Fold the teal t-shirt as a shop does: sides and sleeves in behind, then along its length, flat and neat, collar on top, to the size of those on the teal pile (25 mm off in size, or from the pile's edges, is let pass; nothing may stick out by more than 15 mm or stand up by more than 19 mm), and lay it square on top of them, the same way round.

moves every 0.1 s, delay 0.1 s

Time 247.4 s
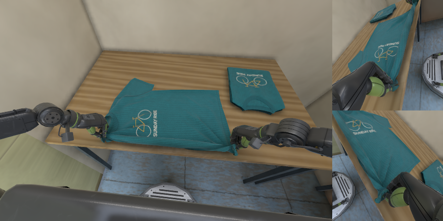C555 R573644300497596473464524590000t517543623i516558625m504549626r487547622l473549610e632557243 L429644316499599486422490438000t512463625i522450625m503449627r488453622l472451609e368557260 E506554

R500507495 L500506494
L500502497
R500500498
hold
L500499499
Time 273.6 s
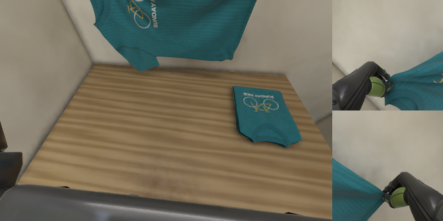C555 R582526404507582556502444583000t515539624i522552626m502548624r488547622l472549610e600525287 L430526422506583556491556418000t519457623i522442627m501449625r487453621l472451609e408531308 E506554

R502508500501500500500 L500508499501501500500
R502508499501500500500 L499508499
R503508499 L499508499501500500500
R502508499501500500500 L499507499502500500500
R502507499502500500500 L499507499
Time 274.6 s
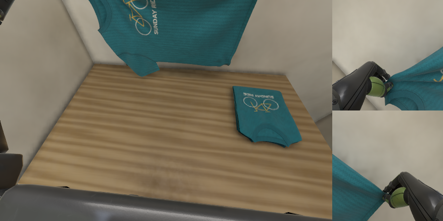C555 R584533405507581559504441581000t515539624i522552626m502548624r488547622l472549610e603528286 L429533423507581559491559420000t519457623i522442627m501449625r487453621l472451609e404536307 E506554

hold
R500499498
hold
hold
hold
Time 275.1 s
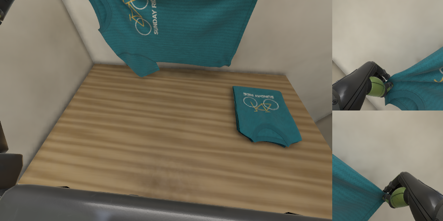C555 R584533405507581558504441581000t515539624i522552626m502548624r488547622l472549610e603528287 L429533423507581559491559420000t519457623i522442627m501449625r487453621l472451609e404536307 E506554

hold
hold
hold
hold
hold
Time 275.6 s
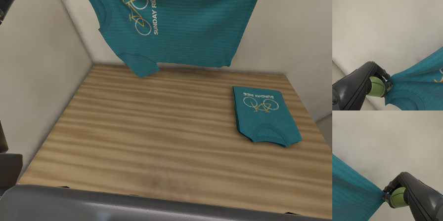C555 R584533405507581558504441581000t515539624i522552626m502548624r488547622l472549610e603528287 L429533423507581559491559420000t519457623i522442627m501449625r487453621l472451609e404536307 E506554

hold
hold
hold
R500500496 L500500496
R500502494 L500502494499500500500
R501504491499500501500 L499504491
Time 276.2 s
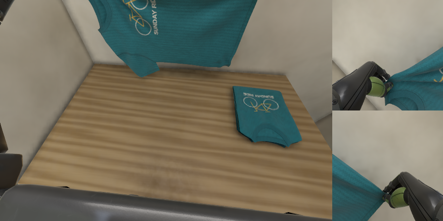C555 R584534405507581558504441581000t515539624i522552626m502548624r488547622l472549610e603528286 L429534422507581558491559419000t519457623i522442627m501449625r487453621l472451609e403536306 E506554

R501505489498500501500 L499505489499500501500
R501507487498500500500 L498506487498500501500
R500508485498500500500 L498508485497500500500
R500510482498500500500 L498511483497500500500
R500512480497500500500 L498512481497499500500
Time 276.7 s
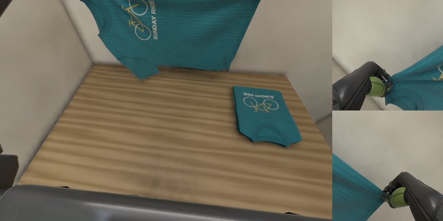C555 R583539398507583555505444583000t515539624i522552626m502548624r488547622l472549610e609530281 L428539416506583555490555417000t520457623i522442627m501449625r487453621l472451609e397538302 E506554

R499514479496499501500 L497513479497499500500e486502489
R499516477496500501500 L497515477496500501500
R498517476496500501500 L497515476496500501500
R498517476496500500500 L497517476496500500500
R498517476495500500500 L497517476496500500500
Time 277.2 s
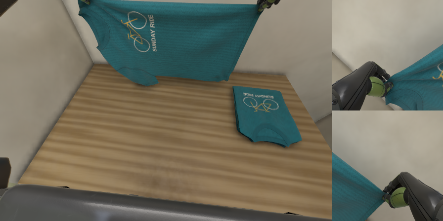C555 R582548386506587550505450587000t515539624i522552626m502548624r488547622l472549610e616533275 L426548404505587549490550414000t520457623i522442627m501449625r487453621l472451609e388541295 E506554

R499517476495500500500 L497516476495500500500
R499517476496500501500 L497516476495500500500
R499517476496500501500 L498517476495500501500
R498517477495500500500 L498517476496500501500
R498517477495500500500 L498517476496500500500
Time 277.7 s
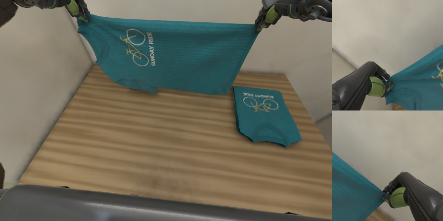C555 R581558374505590542506457590000t515539624i522552626m502548624r488547622l472549610e621536268 L425558392504591542490542410000t520457623i522442627m501449625r487453621l472451609e381545287 E506554

R498517476495500501500 L497516477495500500500
R498517476496500501500e507502488 L497517477495500500500
R499518476496500500500 L497517476495500501500
R499517477496499500500 L498516476496500501500
R498517476495499501500 L498516476496500500500
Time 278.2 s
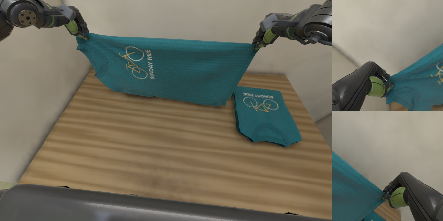C555 R579569361504594535505465593000t515539624i522552626m502548624r488547622l472549610e625538261 L424568379503594535490535407000t520457623i522442627m501449625r487453621l472451609e375548279 E506554

R498517477495500501500 L497517477495500500500
R498518476495500500500 L497518477495500501500
R498517477496500500500 L498517477496500501500
R499516477496500500500 L497516477496500500500
R499516478496500500500 L497515478496500500500
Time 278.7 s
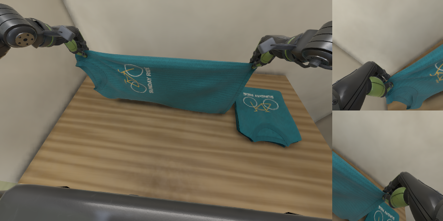C555 R578579349503596528506472596000t515539624i522552626m502548624r488547622l472549610e628542255 L422578367503596527489527404000t520457623i522442627m501449625r487453621l472451609e371550271 E506554

R499514481496500500500 L498514480496500500500
R499512483496500501500 L498512483496500501500
R499510486497500501500 L499510486
R500508489498500500500 L499508489498500500500
R500505491 L499505491
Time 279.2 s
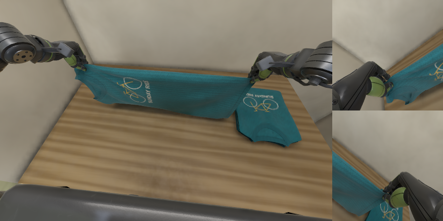C555 R577585340502598522506478597000t515539624i522552626m502548624r488547622l472549610e630544252 L421585358502598522489522403000t520457623i522442627m501449625r487453621l472451609e369552266 E506554

R500503493499500500500 L499502493499500500500
R500502496 L500501496
hold
hold
hold
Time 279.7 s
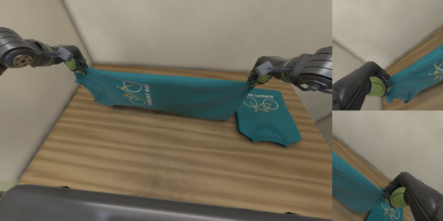C555 R577587339502598521506479598000t515539624i522552626m502548624r488547622l472549610e630545251 L421587357502598521489521403000t520457623i522442627m501449625r487453621l472451609e369552265 E506554

L500498499
R501498499
R501498500 L500498501 B499500500
R501499502 L500498502 B497500500
R500499503 L500499503 B496500500
R500498503 L500499503 B495500500
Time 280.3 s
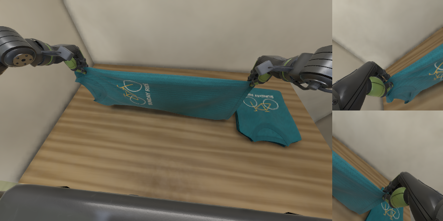C555 R577587340502598521506479598000t515539624i522552626m502548624r488547622l472549610e630545251 L421586358502598521489521403000t520457623i522442627m501449625r487453621l472451609e369552265 E506554

R501498505 L501498505 B494500500
R502499506 L501498506 B492500500
R502499507 L500499507 B491500500
R501499508 L501499508e504497508 B491500500
R501499509 L501498509e504495510 B490500500
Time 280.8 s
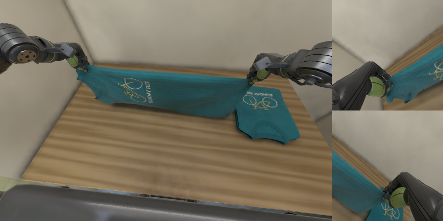C555 R577587344502598521506479598000t515539624i522552626m502548624r488547622l472549610e629544254 L421586362502598521489521403000t520457623i522442627m501449625r487453621l472451609e370551269 E506554

R501499511 L501498511 B489500499
R502499512 L501499511 B488500499
R502499511 L501499511 B487500500
R502498512 L501498512 B486500500
R501498513e495494510 L501498512 B485500500
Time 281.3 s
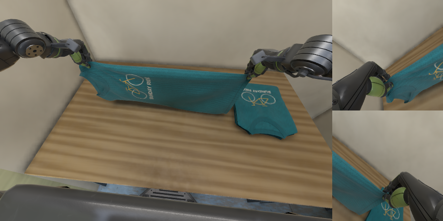C555 R578587350502598521506479598000t515539624i522552626m502548624r488547622l472549610e627544258 L422587368502598520489521403000t520457623i522442627m501449625r487453621l472451609e373550273 E506554

R501498514 L502498513 B485500500
R502499514 L501499515 B484500500
R502499515 L502499515 B484500499
R502499515 L502499515 B484500500
R502499515 L502498515 B484500500
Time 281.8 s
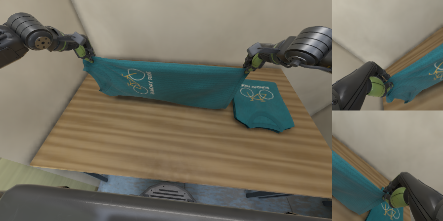C555 R579587359502598521506479598000t515539624i522552626m502548624r488547622l472549610e624542264 L423586377502598520489521403000t520457623i522442627m501449625r487453621l472451609e376550280 E506554

R502499516 L501498515 B483500500
R502498516 L501498515 B483500499
R501498515 L501498515 B483500500
R502498515 L502499515e510495514 B483500500
R502499516 L502499515e510496514 B483500500
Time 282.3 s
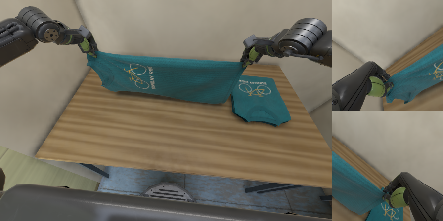C555 R579587367502598521506479598000t515539624i522552626m502548624r488547622l472549610e621541270 L424586385502598520489521403000t520457623i522442627m501449625r487453621l472451609e380550287 E506554

R502499516 L502498515 B484500499
R502499514 L501498514 B484500500
R502500514 L501499515 B484500500
R502498514 L502498514 B485500500
R501497513 L502498512 B486500499
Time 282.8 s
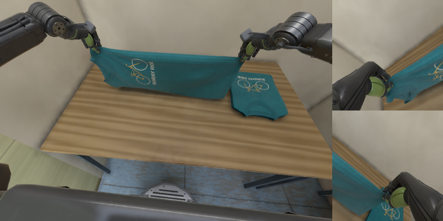C555 R580587377502598521506479598000t515539624i522552626m502548624r488547622l472549610e616541276 L424587395502598520489521403000t520457623i522442627m501449625r487453621l472451609e386549293 E506554

R502499513500500500500 L501499513 B486500499
R502499512 L501498512 B486500500
R502499511 L501498511 B487500500
R501499510 L501498510 B488500500
R501498510 L501498509 B490500500
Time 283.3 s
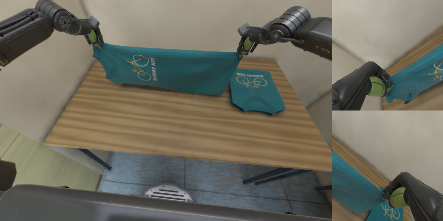C555 R581587385502598521506479598000t515539624i522552626m502548624r488547622l472549610e612542281 L425586402502598521489521403000t520457623i522442627m501449625r487453621l472451609e391549299 E506554

R501498509 L501499509 B490500500
R501499508 L501499508 B491500500
R501499506 L501499506 B492500500
R501498505 L501498504 B493500500
R501499504 L501498504 B494500500
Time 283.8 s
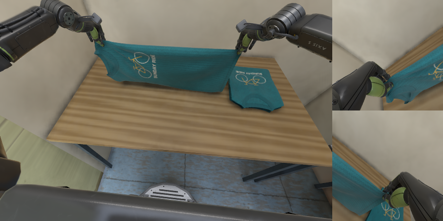C555 R582587390502598521506479598000t515539624i522552626m502548624r488547622l472549610e609542284 L426587407502598521489521403000t520457623i522442627m501449625r487453621l472451609e394549302 E506554

R501499503 L500498503 B496500500
R501499502 L500499502 B497500500
R501499501 L501499501
hold
hold
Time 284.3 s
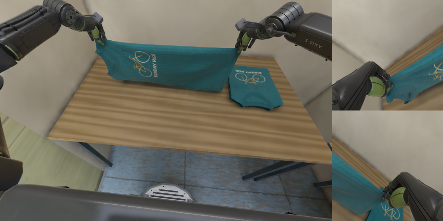C555 R582587392502598521506479598000t515539624i522552626m502548624r488547622l472549610e608542286 L426587409502598521489521403000t520457623i522442627m501449625r487453621l472451609e396549304 E506554

hold
R500499498
hold
hold
L501499499
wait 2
L500498498
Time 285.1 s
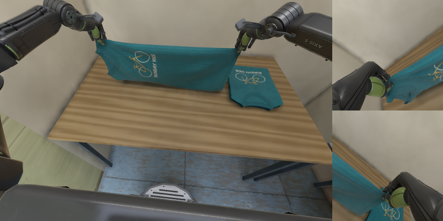C555 R582587391502598521506479598000t515539624i522552626m502548624r488547622l472549610e608542286 L426587409502598521489521403000t520457623i522442627m501449625r487453621l472451609e396549303 E506554

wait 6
L500499498
R500500496 L500500496
R500502494 L500502494
R500505491499500500500 L500505491
R499507488 L499507488
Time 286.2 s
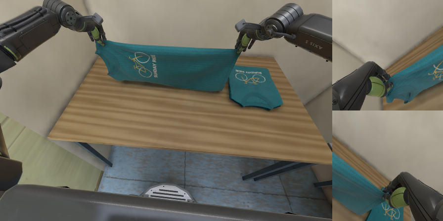C555 R582588390502598521506479598000t515539624i522552626m502548624r488547622l472549610e610543285 L426588407502598521489521403000t520457623i522442627m501449625r487453621l472451609e394550302 E506554

R499509486499499500500 L498509485
R500511484498499500500 L498511484
R499514481498499500500 L498514481
R499516478498499500500 L498516479
R498518476498499500500 L498518476
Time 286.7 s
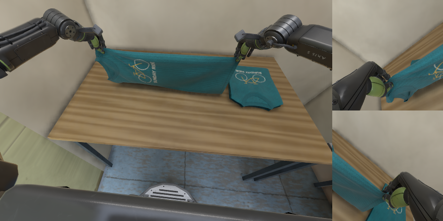C555 R581595382502598518504482598000t515539624i522552626m502548624r488547622l472549610e614545280 L425595399502598521489521403000t520457623i522442627m501449625r487453621l472451609e387553296 E506554

R499520475497499500500 L498520474
R499521473497498500500 L497521473
R498521473497498500500 L497521473
R498522473497499500500 L498522472
R498521473497499500500m503490495 L498521473
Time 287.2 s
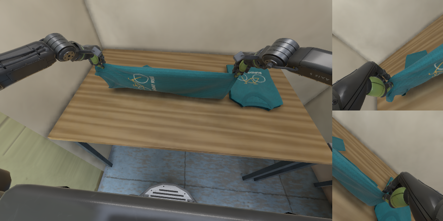C555 R579607368502599513502487599000t515539624i522552626m502548624r488547622l472549610e620549273 L423606386502598521489521403000t520457623i522442627m501449625r487453621l472451609e379557286 E506554

R498522473 L497522473
R498522473498499501500 L497522473
R498521473m503490494 L498521473501500499500e491502483
R498521473498500500500 L498521473e492501484
R498522473 L497522472
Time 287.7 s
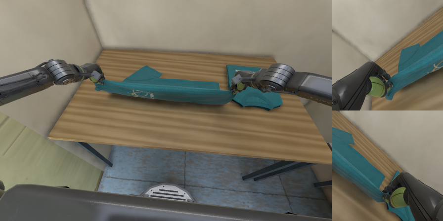C555 R578618356501599510500490599000t515539624i522552626m502548624r488547622l472549610e624553267 L422618373502598522489522403000t520457623i522442627m501449625r487453621l472451609e375559278 E506554

R498521473498500500500 L497522472501500500500
R498521473t506544474i496472485m502488494 L497521473
R498522474498500500500e504507491 L498522474
R498523474e503507492 L498522474501500500500
R498522475499500500500e503507492 L497522474
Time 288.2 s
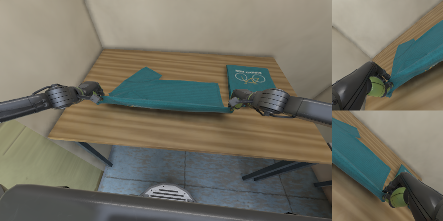C555 R576631340501600507501493600000t516540624i522552626m504549625r488547622l472549610e627559261 L420631357503597523489523403000t520457623i522442627m501449625r487453621l472451609e370561268 E506554

R499523475498500500500 L497522474501500500500
R498523475 L498522475501500500500
R498521477 L498520477501500500500
R499519480499500501500 L499518479501500500500
R499517483 L498515482502500500500
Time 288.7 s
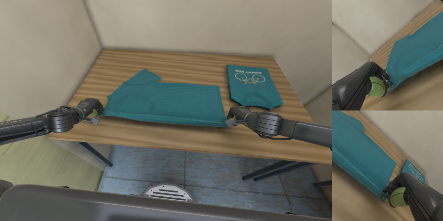C555 R575643328501600505501495600000t516540624i522553626m504549625r488547622l472549610e628563257 L419643346503597525489525404000t520457623i522442627m501449625r487453621l472451609e369562264 E506554

R498515485 L498513485
R498512488e500513493 L498511487
R499509490e500518488 L499509490501500499500
R500507492e500520485 L499507492
R501505494e500518485 L500505494
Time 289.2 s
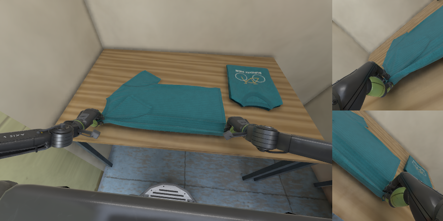C555 R574651321500600504501496600000t516540624i522553626m504549625r488547622l472549610e628571251 L418650338503596528490528405000t520457623i522442627m501449625r487453621l472451609e369564262 E506554

R502502496e500511490
R501500498
hold
hold
hold
hold
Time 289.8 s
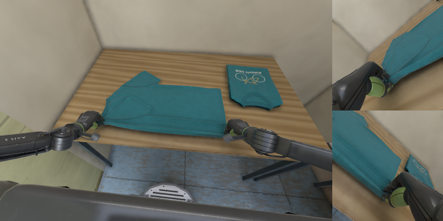C555 R574652320500600504501496600000t516540624i522553626m504549625r488547622l472549610e628574249 L418651337503596527489528404000t520457623i522442627m501449625r487453621l472451609e369564262 E506554

hold
R500499500 L499499499
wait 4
R500499497499500500500 L500499498
R500500495 L500499496
R500500493e501502494 L500500493501500501500
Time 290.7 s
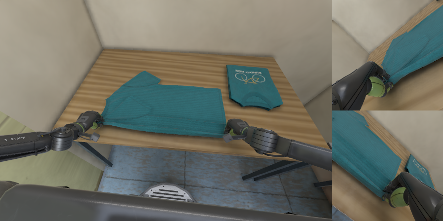C555 R574652319500600503501497600000t516540624i522553626m504549625r488547622l472549610e628574249 L418652337503596528489528405000t520457623i522442627m501449625r487453621l472451609e369564262 E506554

R500500492499499500500e501504492 L500500491502500501500
R500501492e500504493 L500500491502500500500
R499501492499499500500e500504494 L500501492
R499500493e500503495 L500501493501500500500
R500500494e500502496 L500501494
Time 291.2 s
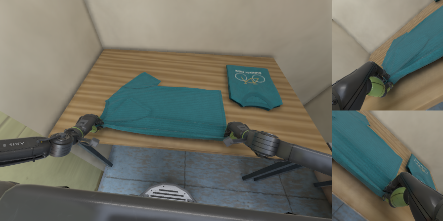C555 R573653316500600502499498600000t516540624i522553626m504549625r488547622l472549610e628576245 L418653333503595530489530405000t520457623i522442627m501449625r487453621l472451609e369564261 E506554

Re500501497
hold
hold
hold
R500500499 L500499499i497531485
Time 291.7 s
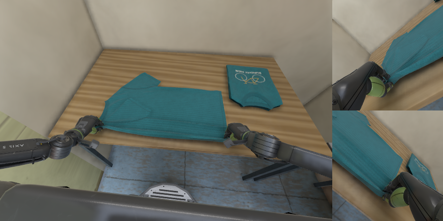C555 R573653315500600502499498600000t516540624i522553626m504549625r488547622l472549610e628577244 L418653332503595530489530405000t520457623i522442627m501449625r487453621l472451609e369564260 E506554

R500500498t503531484i497481491m501495496r499507501l499506501 L500499498t500474486i498521491m503505497r499494501l499494501
R500499497499499500500t500503497i499505500m500513500r499517501l498516501 L500499497t497501499i499497499m502490500r499482502l498482502
R500499497t499479500i499519500m500524500r499527501l500528500 L500498497t496524502i500483499m501481500r499474501l500475501
R500499497t499473501i499522499r500520500l501521499 L500498497t496529502i500481499m501478500r500482500
R500499496t499476501i499520498m500517500r501509499 L500499496t497525501i500484498m501483500r502491499l502488498
R500499496499500500500t500491500i499509499m500508500r501506499l501506499 L500499496t499509500i500494499m501492500r501493499l501493498
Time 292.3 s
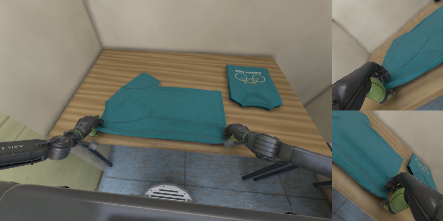C555 R573653314500600501498499600042t515517625i521575626m504574625r487573623l472576610e629576244 L417653331503595530489530405044t515483625i521424626m504425625r487427622l472424610e368564260 E506554

R500498496499499500500i500502500 L500499496l501496499
R499498496499499500500t500501500 L500498495t500499500
R499498496 L500498495t500499500i500501500r500499500
R500498496499499501500m500499500 L500498495
R500497495498499501500 L500497495
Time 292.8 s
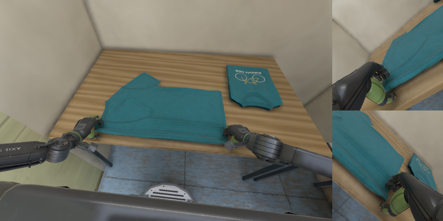C555 R573653312500600498497502600046t515516624i521577626m504578625r488578622l472580609e629575243 L417652329503595530489530405047t515484625i521423625m504423625r487422622l473420609e368563259 E506554

R500494496498499500500 L499493496
R500490496498499500500 L499490496
R500487497498499500500 L500487497
R500485498 L500484498499500500500
R501480501499500500500 L501479502496501501500
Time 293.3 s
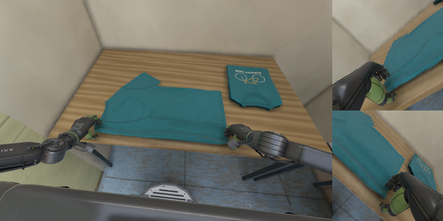C555 R573648310500600495495505600046t515516624i521577626m504577625r488578622l472580609e630572242 L417647327503595530489530405047t515484625i521423625m504423625r487422622l473420609e367559256 E506554

R501476504 L502475505494502501500
R501473508500501500500 L504472508494503501500
R501472510 L506472511494503501500
R502475511500501500500 L506476512494503501500
R502479513 L507481513494504501500
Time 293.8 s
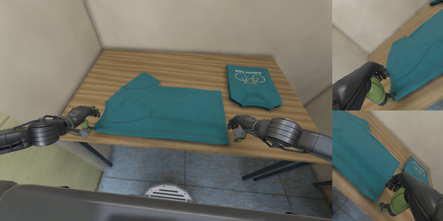C555 R573634315500600495497505600046t515516624i521577626m504577625r488578622l472580609e631568243 L419633332502598519484519403047t515484625i521423625m504423625r487422622l473420609e366554253 E506554

R501481516501501500500 L509483515495505501500
R502482519502502500500 L511484518496505501500
R503484522502502500500 L512486521497506501500
R504485524 L514487524497506501500
R503486526501501500500 L515488526497505501500
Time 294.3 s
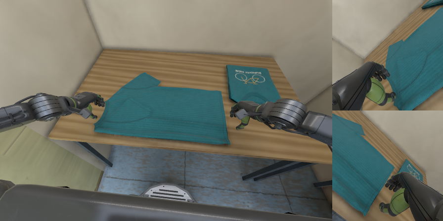C555 R575625326499600497499503600046t515516624i521577626m504577625r488578622l472580609e630568249 L425625343502599511474511404047t515484625i521423625m504423625r487422622l473420609e368558261 E506554

R503487527502501499500 L515490526497505501500
R503490526502501499500 L515492525498505501500
R503492523501501500500 L514494523498504501500e510506526
R503494520501501500500 L512495519498503500500
R503494517 L510496516499503500500
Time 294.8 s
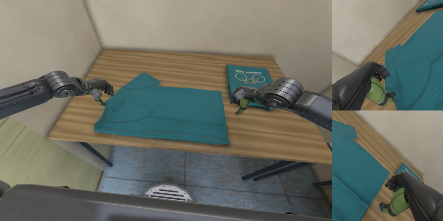C555 R576621340500600499501501600046t515516624i521577626m504577625r488578622l472580609e626569257 L433622356501600506466506406047t515484625i521423625m504423625r487422622l473420609e373563274 E506554

R502496512501501500500 L507498511
R501497508 L505498508500501501500
hold
R501499500 L500499501500500500500
L500499499
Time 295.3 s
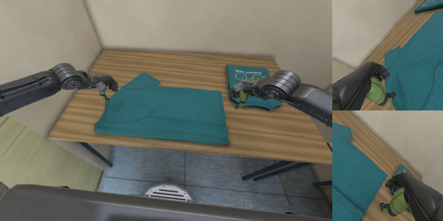C555 R577620344500600499502501600046t515516624i521577626m504577625r488578622l472580609e625570260 L435622360500600505464505407047t515484625i521423625m504423625r487422622l473420609e376564279 E506554

hold
R500499499
L500499499
B503499500
B513497500
B526495500
